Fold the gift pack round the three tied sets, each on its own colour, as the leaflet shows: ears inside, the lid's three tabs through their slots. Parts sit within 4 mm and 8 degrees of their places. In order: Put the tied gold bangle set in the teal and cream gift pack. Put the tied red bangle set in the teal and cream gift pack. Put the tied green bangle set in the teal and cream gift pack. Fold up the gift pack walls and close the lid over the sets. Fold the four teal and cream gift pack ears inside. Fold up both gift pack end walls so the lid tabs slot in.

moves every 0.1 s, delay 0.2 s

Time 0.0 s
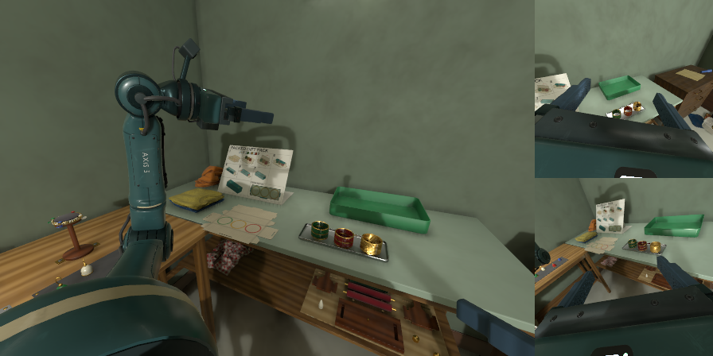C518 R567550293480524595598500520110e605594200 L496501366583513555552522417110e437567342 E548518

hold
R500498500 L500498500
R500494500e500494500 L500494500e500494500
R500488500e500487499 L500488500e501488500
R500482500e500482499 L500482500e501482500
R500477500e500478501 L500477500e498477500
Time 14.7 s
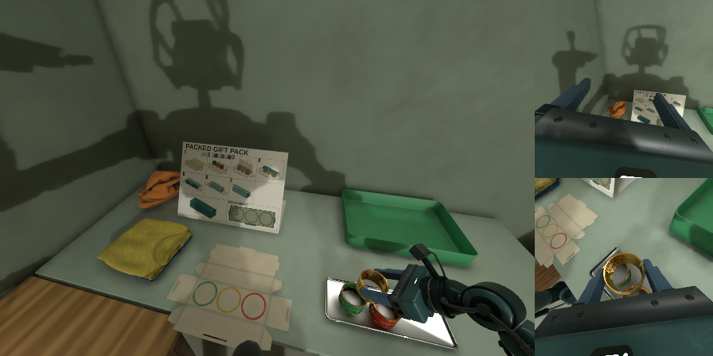C535 R560627318450568553573500568065e611596218 L387494308507513599597522491110e370560247 E495534

R447493508500493500500e480523533
R447493506501493500500
R447493503500493501500
R447493501500493501500
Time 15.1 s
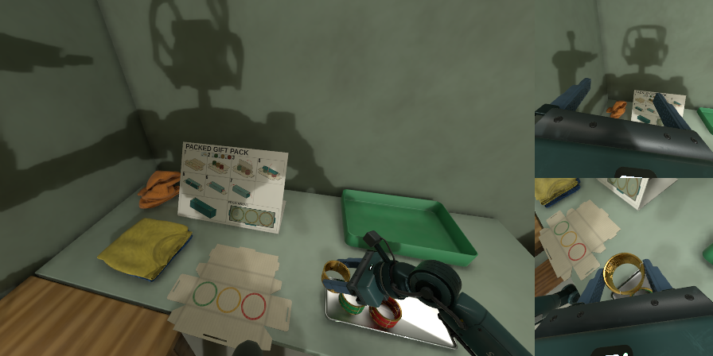C535 R536624322445569548565500576065e603606232 L387494308507513599597522491110e370561247 E495534

R447494499500493500500
R447494498500494500500
R447493497500494501500e463515524
R448494496500493501500e462512522
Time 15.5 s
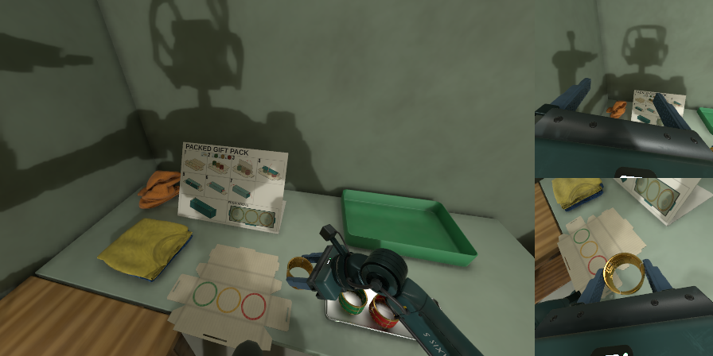C535 R513621322440569542558500582065e590613245 L387494308507513599597522491110e370561247 E495534

R448496496500493500500e463508521
R449500497500493500500e464505520
R451506499500493501500e466504516
R454512501500494501500
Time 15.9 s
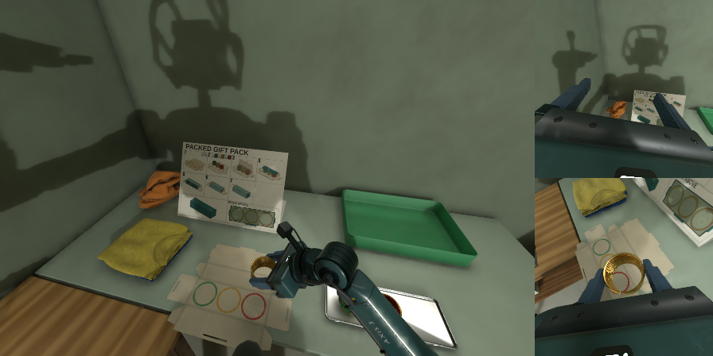C535 R490620321436568536549500587065e574617255 L387494308507513599597522491110e370561247 E495534

R458517502500494500500
R464519503500494500500
R479513502
R493505501
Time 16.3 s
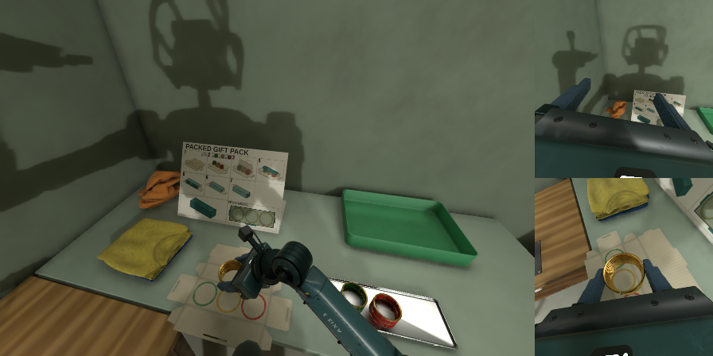C535 R471626322433569529540500592065e562617260 L387494308507513599597522491110e370560247 E495534

hold
hold
R501500500
hold
R501500500
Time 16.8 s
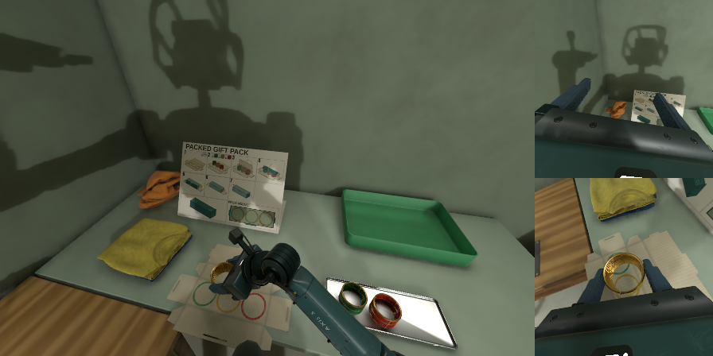C535 R470628322433568529539500592065e561617260 L387494308507513599597522491110e370560247 E495534

R501500500
R501500500
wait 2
R502511494
R503522489
R503527490
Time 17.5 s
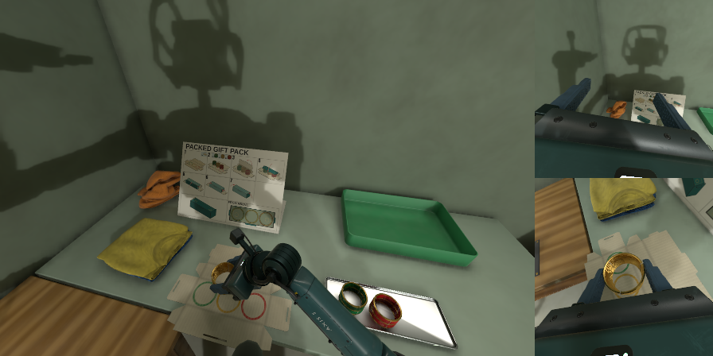C535 R470628322433568529539500592065e561617260 L387494308507513599597522491110e370560247 E495534

R502527494
R502522498
R501515499
R500507500
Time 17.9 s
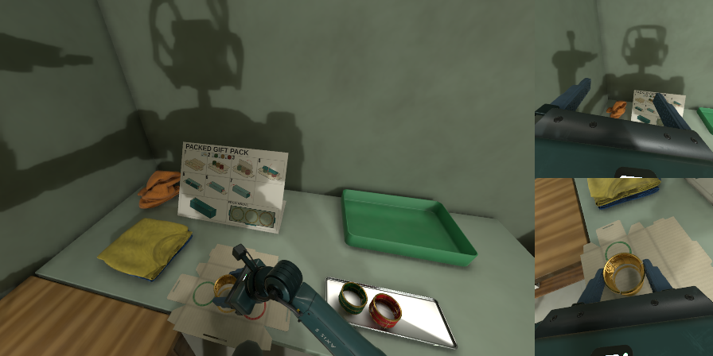C535 R471640318433568529539500592065e565619254 L387494308507513599597522491110e370560247 E495534

R500502500
hold
hold
R500500500500500500515
hold
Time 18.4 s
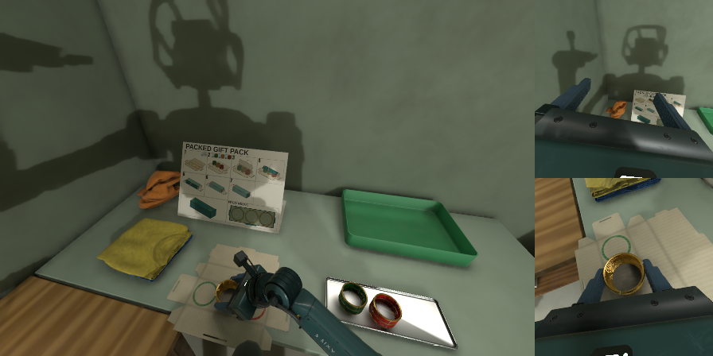C535 R471642318433568529539500592065e565619254 L387494308507513599597522491110e370560247 E495534

hold
hold
hold
hold
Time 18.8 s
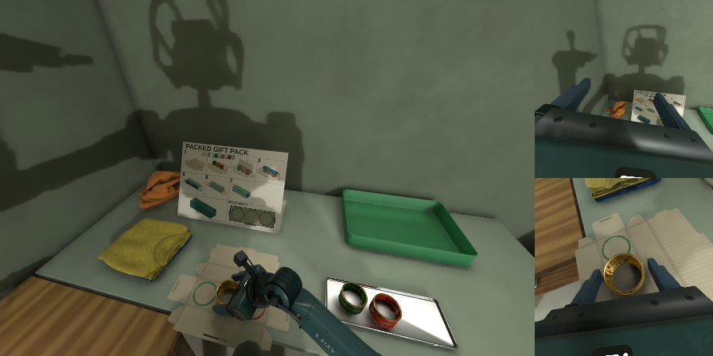C535 R471642318433568529539500592080e565619254 L387494308507513599597522491110e370561247 E495534

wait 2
R503493499
R507480497e502500498
R516474496500501500500
R526476496500502500500
R537484498500504500500
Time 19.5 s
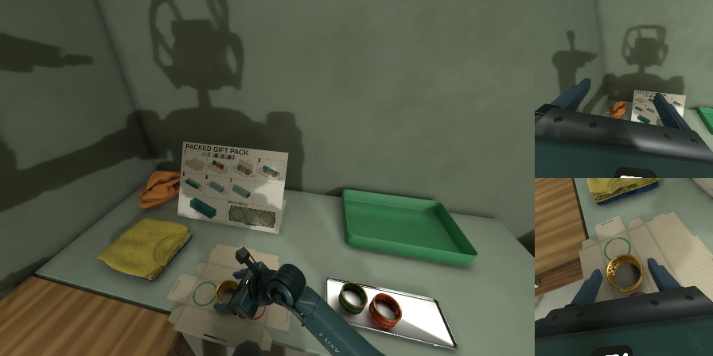C535 R473637317433568529540500592080e566619253 L387494308507513599597522491110e370561247 E495534

R545492500500505500500
R550497500500505500500
R550498500500506500500
R550498500500506500500
